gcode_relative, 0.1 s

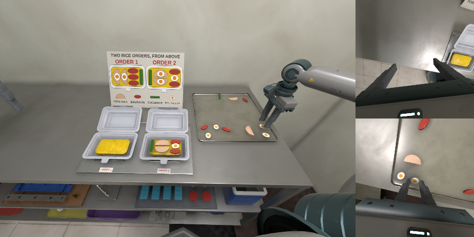R 447 -584 863, 0 1 -100, 97 -23 -1, 34. L 645 426 1054, 0 0 -100, 0 -100 0, 128. Base. Head -19 44. Camera 132 -28 1346, 68 -23 -69, -32 -95 0

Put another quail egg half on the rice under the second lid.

T1 G91 G1 X-0.5 Y0.4 Z-0.8
